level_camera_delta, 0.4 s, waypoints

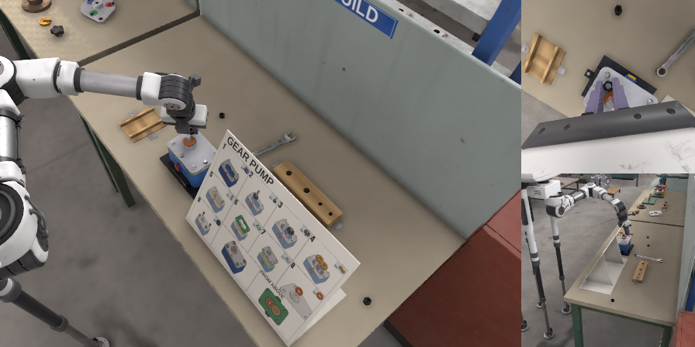R -162 876 749, 4 94 33, 99 0 -11, 16. Base. Camera 998, 3 82 57, 100 -3 0

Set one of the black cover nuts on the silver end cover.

R500507515500500500496
